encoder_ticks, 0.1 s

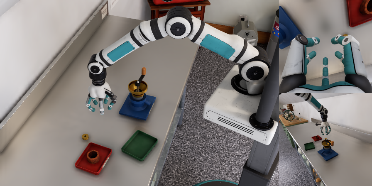R joints -26 56 74 0 50 1, 645 283 146, 0 -1 -100, 91 42 -1, 62, tips 0 -39 147, 37 -12 147, 23 31 146, -23 31 147, -36 -12 146. Torso joints 893. Base. Camera -194 1241 1335, 41 -63 -66, -84 -55 0
1753,2680,2893,2043,2621,2064,62,0,-39,147,37,-12,147,23,31,146,-23,31,147,-36,-12,146,893,0,0,2048

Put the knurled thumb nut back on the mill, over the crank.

1722,2767,2777,2050,2646,1893,62,0,-39,147,37,-12,147,23,32,146,-23,31,146,-37,-12,146,893,0,0,2048
